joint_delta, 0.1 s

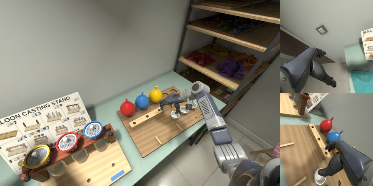R joints 42 43 -42 65 61 -81 -62, 559 -255 931, -1 1 -100, 53 85 0, 76, tips 15 1 125, 24 92 126, 6 93 125, -10 40 66, -22 39 59. L joints 50 95 64 84 -54 -107 -68, 161 683 1245, 0 -1 -100, -60 -80 0, 96, tips 15 12 123, 21 -106 124, 4 -106 125, -13 -107 122, -28 -104 102. Torso joints 683. Base. Camera 114 -10 1548, 71 -9 -70, -13 -99 0

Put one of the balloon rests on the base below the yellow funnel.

R512519498428513534454499t500500500i500500500m500500500r500500499l501499500 L501501499499499499501500 T499 B500500500
